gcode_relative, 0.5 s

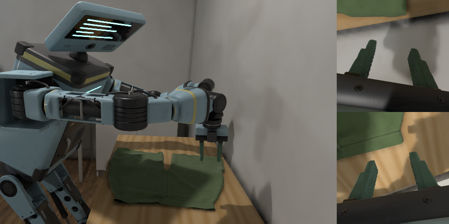R 635 -107 978, 6 1 -100, 100 -1 6, 50. L 686 286 981, 33 6 -94, 21 97 13, 50. Base. Camera 546 -973 1370, -8 96 -26, 99 10 6

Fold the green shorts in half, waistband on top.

T1 G91 G1 X7.0 Y-11.4 Z2.2 A-0.2 B0.6 C4.0 S50.0
T2 G91 G1 X3.9 Y10.9 Z2.6 A-7.0 B0.2 C14.3 S49.7
